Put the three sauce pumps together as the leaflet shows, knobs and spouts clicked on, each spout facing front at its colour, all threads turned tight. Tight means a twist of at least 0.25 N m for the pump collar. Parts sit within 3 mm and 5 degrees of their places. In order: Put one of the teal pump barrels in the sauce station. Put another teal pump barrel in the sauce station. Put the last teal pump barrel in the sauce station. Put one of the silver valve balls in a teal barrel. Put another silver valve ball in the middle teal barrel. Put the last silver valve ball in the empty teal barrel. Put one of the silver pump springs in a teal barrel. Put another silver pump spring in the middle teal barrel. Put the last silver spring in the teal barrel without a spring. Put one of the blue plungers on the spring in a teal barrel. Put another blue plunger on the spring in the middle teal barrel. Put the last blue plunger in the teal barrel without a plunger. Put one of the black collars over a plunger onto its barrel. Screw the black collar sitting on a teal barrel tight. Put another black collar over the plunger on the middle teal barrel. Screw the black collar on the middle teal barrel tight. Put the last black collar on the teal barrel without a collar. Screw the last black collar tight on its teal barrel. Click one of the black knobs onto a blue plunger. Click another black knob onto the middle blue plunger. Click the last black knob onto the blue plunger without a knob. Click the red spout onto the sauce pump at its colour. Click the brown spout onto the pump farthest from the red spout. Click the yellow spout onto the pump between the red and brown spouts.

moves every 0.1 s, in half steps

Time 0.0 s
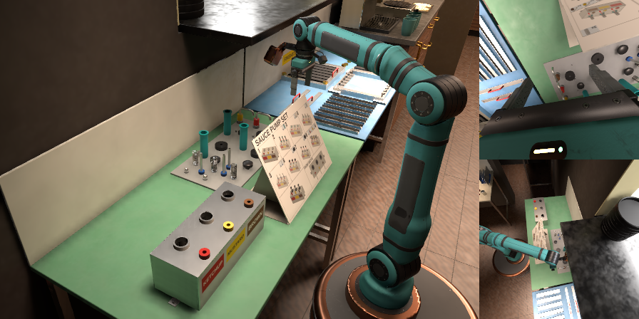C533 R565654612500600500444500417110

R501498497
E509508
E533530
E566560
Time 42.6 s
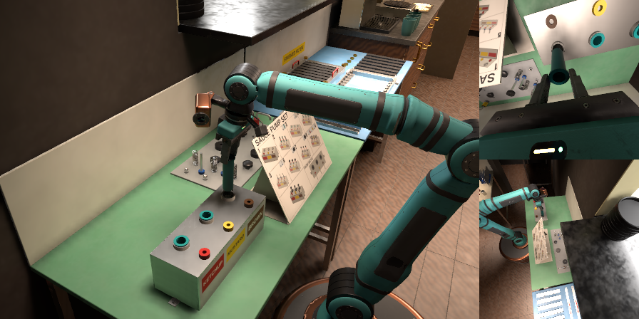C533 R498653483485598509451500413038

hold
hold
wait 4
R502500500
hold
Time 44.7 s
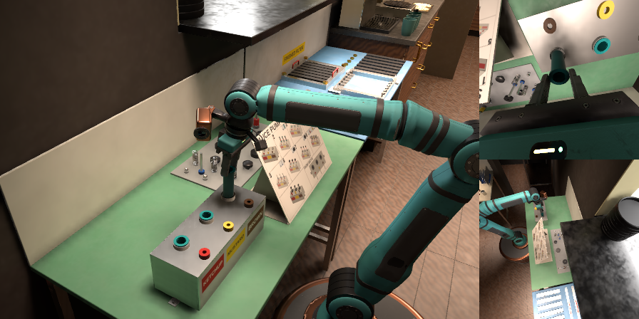C533 R498662482485598509451500413038

hold
R502516500
R502534500
R502562499
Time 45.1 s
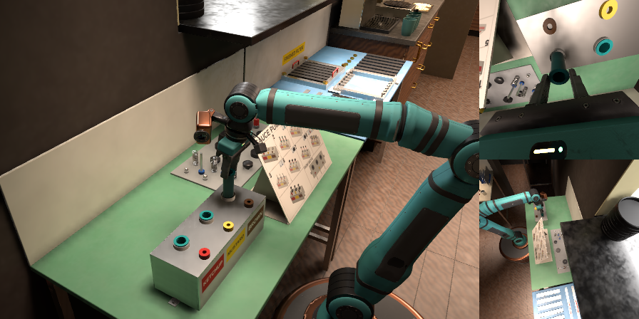C533 R498666483485598509451500413038

R502578499
R502584499
R502576499
R502556499
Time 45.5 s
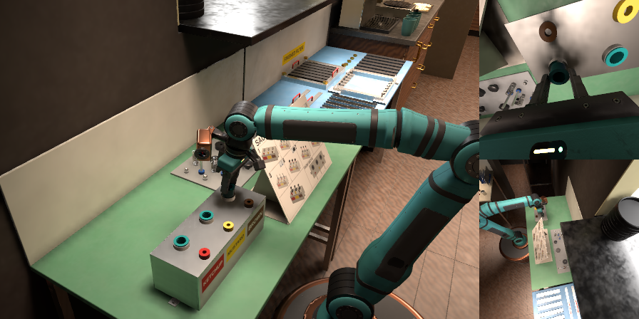C533 R498679483485598509451500413038

R502538499500500500514
R502520499
hold
hold
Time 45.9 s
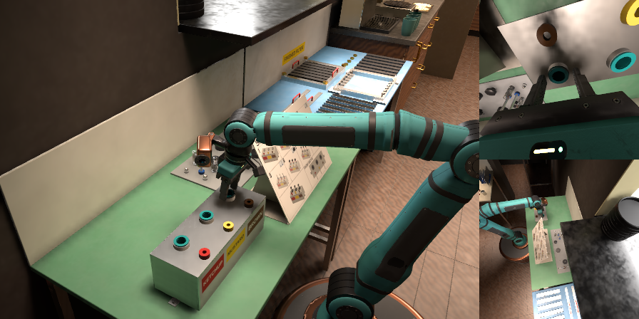C533 R498683482485598509451500413052

R502496500
R502482499
R500466500
R494454509500496500500
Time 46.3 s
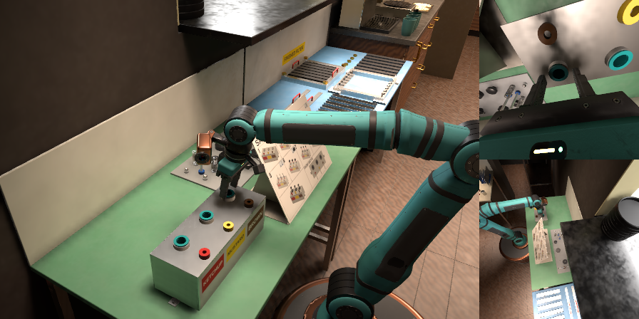C533 R498680483485598509451500413052

R484452523499492498500
R469462550497482495500
R452476577497474495482
R438496600498468493500
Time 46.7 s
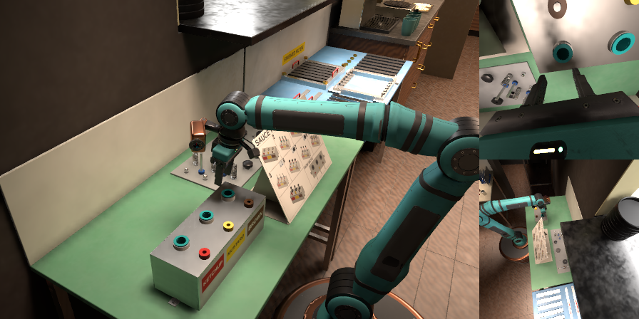C533 R494674489486599506458500409050

R432512614498464493500
R432524622498462491500
R433530626498460491500
R436536627500462492500
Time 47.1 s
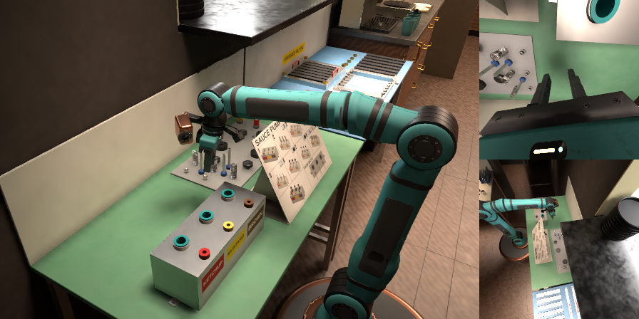C533 R481678511490600502480500402034

R437542625500462494500
R436546625500462494500
R439550623501462492500
R440556623501464492500
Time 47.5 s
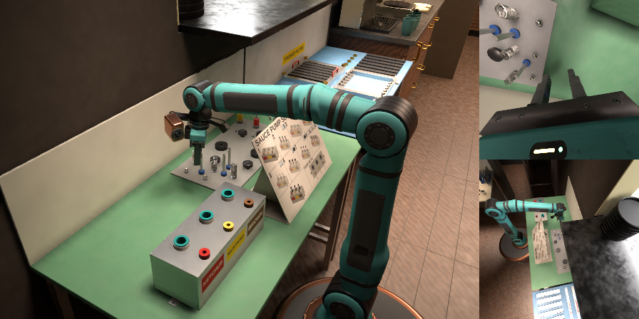C533 R471686531494600499502500400034

R441560621503464492500
R443562616502466494500
R447564607502470494500
R457562589502476494500
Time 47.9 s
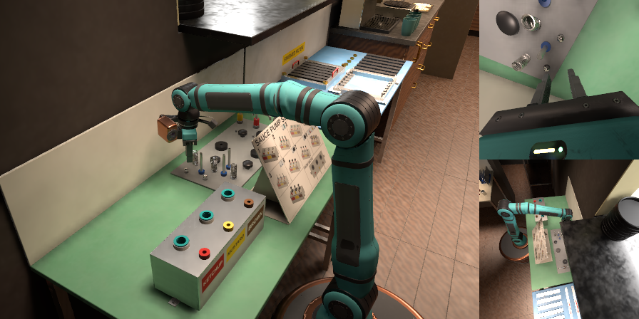C533 R462695547498600499518499402034

R468560567502482494500
R479548542
R489536524502494499500
hold
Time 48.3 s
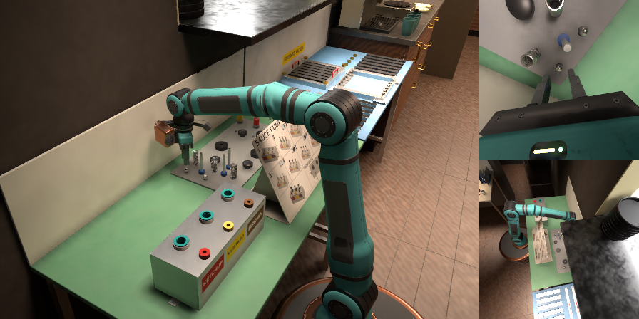C533 R458704557500600500526500404034

R499508504
hold
hold
hold
hold
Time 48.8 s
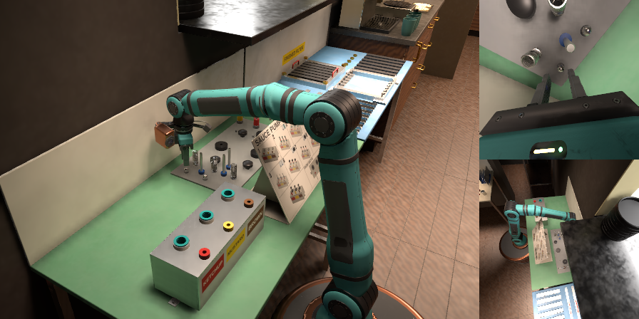C533 R457705557500600500527500404034

R503512497
R503526495
R504540493
R503542495
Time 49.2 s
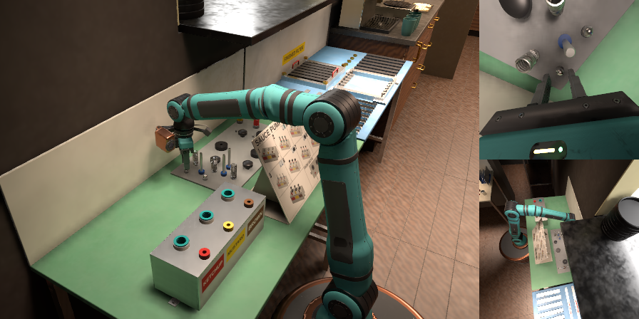C533 R458710557500600500527500404034

R503536497
R503526497
hold
R500506498
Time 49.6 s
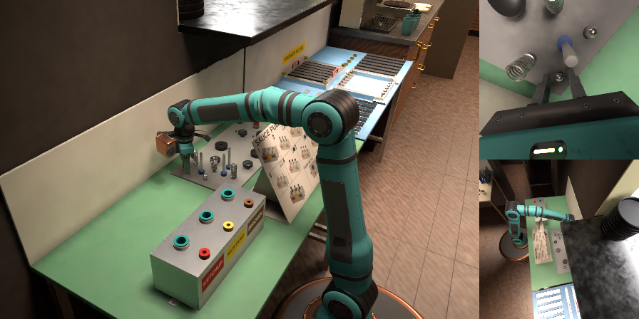C533 R458714556500600500527500404034

hold
R501500498500500500466
hold
R502496499
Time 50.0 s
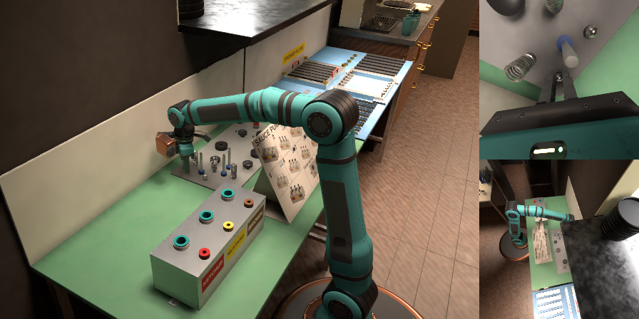C533 R458714556500600500527500404014

hold
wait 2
R500482498
R501466496
R504444483500502502500
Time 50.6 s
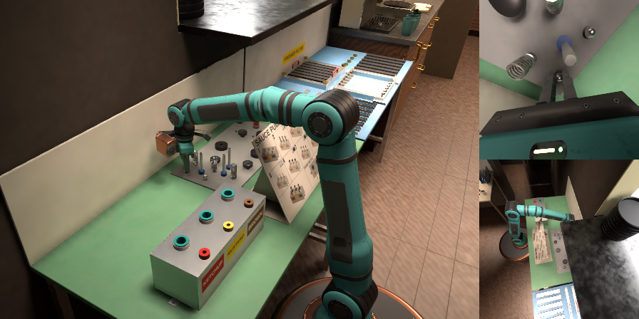C533 R458712556500600500527500404014

R507430463500504502500
R512424431499510502500
R515424402500514500500
R515428382500520500500
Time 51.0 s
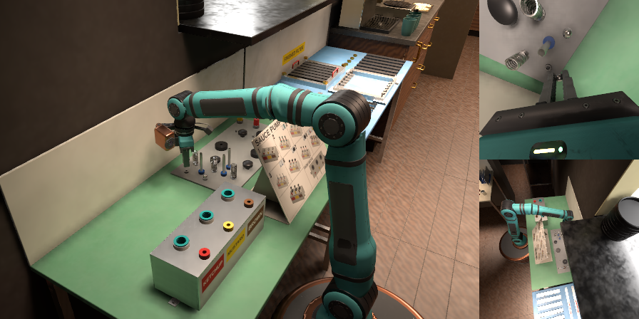C533 R459701547499600500522500402014

R516434372500522500500
R514440366500524500500
R515446362498524500500
R516450363498524500500
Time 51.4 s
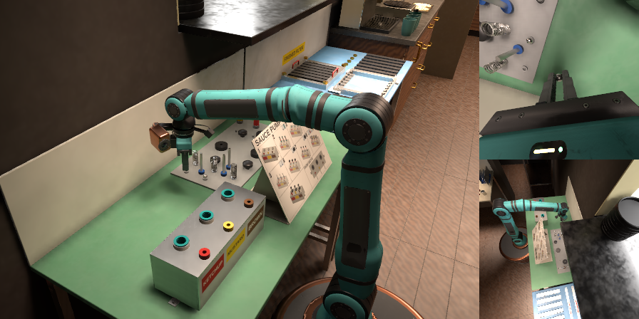C533 R462691526500600501510501400014

R515454361498524500500
R515456361498526500500
R514458358498526500500
R515460358498526500500
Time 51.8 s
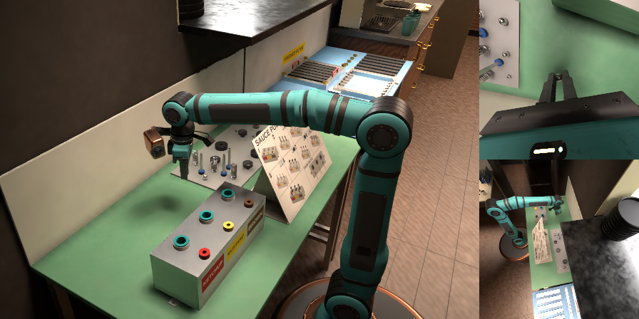C533 R463685507500600501497501400014

R515462359498526502500
R514466358498526500500
R514468358498528500500
R514470357498528500500
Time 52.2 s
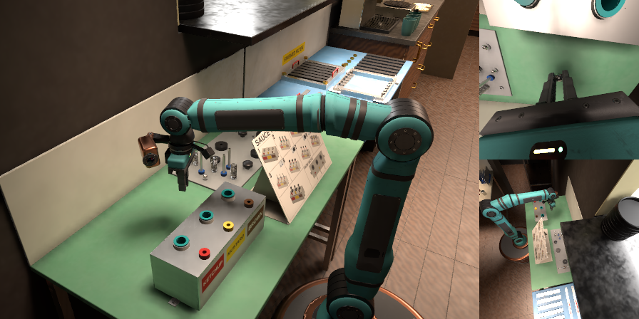C533 R466679481500600501481501402014

R513472355498528500500
R514474355498526500500
R513478356498526501500
R513484358498526501500
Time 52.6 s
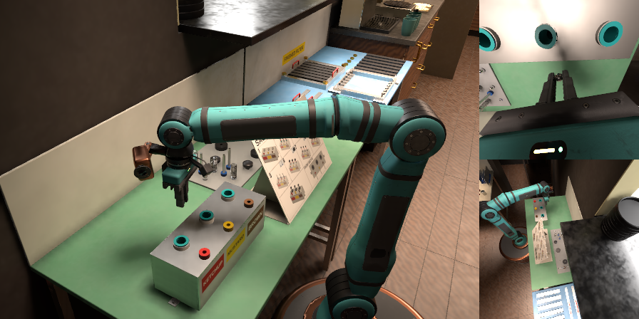C533 R468675458500600501466501406014

R513490365498526501500
R513502380498524501500
R511512400497520499500
R507526431497514499500
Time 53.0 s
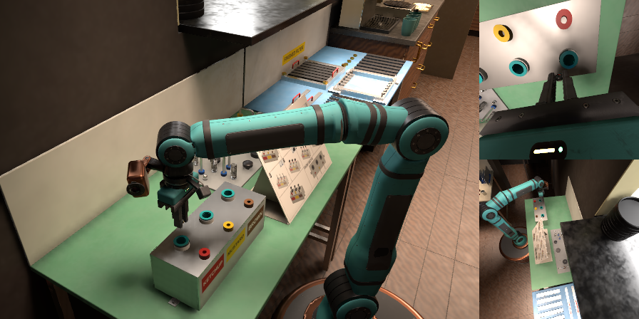C533 R469675438500600501454500411014

R504536458
R503538480500504500500
R502532492
R502520496
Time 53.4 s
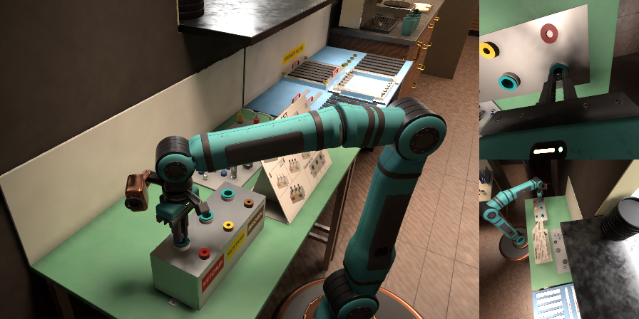C533 R470681433500600500451500413014

hold
hold
R503498501
hold
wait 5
